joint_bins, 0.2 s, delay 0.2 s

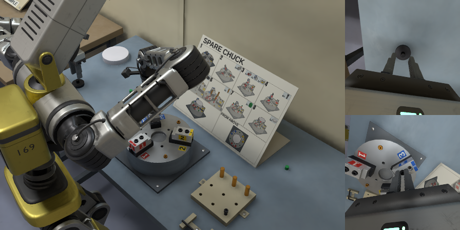R joints 118 8 -119 105 -66 62 121, 364 8 142, 0 0 -100, 61 79 0, 10. L joints 100 104 -115 119 -100 78 -154, 272 455 58, 0 0 -100, 16 -99 0, 34. Torso joints 415. Base. Camera -145 -853 1032, 41 61 -68, 82 -57 -1

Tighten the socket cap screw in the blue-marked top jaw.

128 128 128 128 128 128 129 1 128 128 128 128 128 128 128 79 128 128 128 128
